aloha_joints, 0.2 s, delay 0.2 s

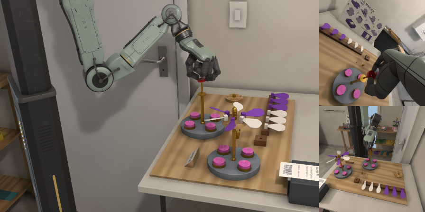R joints 9 0 129 -31 -105 32, 458 -154 1059, -10 -4 -99, 53 -85 -2, 13, tips 23 33 129, 24 77 130, 8 53 78, -14 50 69. Torso joints 801. Base. Camera -269 -1365 1622, 38 83 -42, 90 -44 -6
[0.157, -0.008, 2.255, -0.542, -1.831, 0.564, 0.12, 0.023, 0.033, 0.129, 0.024, 0.077, 0.130, 0.008, 0.053, 0.078, -0.014, 0.050, 0.069, 0.801, 0.000, 0.000, 0.000]

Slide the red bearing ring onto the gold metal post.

[0.173, 0.009, 2.222, -0.520, -1.850, 0.551, 0.00, 0.023, 0.036, 0.128, 0.024, 0.074, 0.129, 0.008, 0.053, 0.079, -0.014, 0.050, 0.069, 0.801, 0.000, 0.000, 0.000]
